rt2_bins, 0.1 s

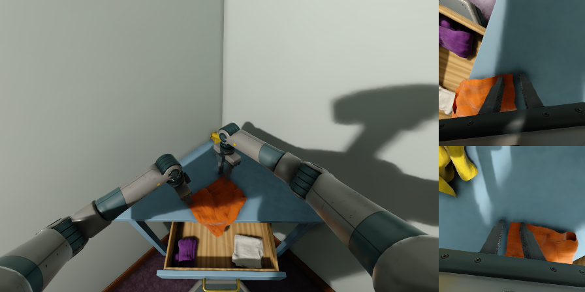R 632 -22 814, -11 7 -99, -75 -66 4, 37. L 510 143 814, 4 -11 -99, 82 57 -3, 37. Base. Head 0 49. Camera 134 1 1596, 66 0 -75, 0 -100 0

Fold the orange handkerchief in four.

0 128 128 128 128 128 128 180 128 128 128 128 128 128 182 128 128 128 128 128
